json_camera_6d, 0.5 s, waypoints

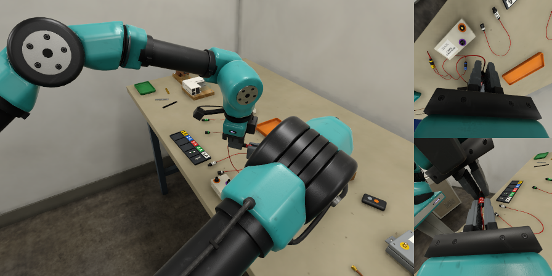R 124 36 738, -94 -19 30, 35 -47 81, 9. L 80 10 738, 3 68 73, 33 -70 63, 11. Camera 600, -4 -81 -59
{"right": {"position": [0.124, 0.036, 0.738], "rotation": [0.010, -0.862, -0.506, 0.350, -0.471, 0.810], "gripper": 0.009}, "left": {"position": [0.080, 0.010, 0.738], "rotation": [-0.944, -0.221, 0.246, 0.329, -0.701, 0.632], "gripper": 0.011}}

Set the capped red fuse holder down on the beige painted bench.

{"right": {"position": [0.120, 0.036, 0.725], "rotation": [0.311, -0.829, 0.464, 0.154, 0.526, 0.836], "gripper": 0.000}, "left": {"position": [0.080, 0.010, 0.738], "rotation": [-0.944, -0.221, 0.246, 0.329, -0.702, 0.631], "gripper": 0.000}}
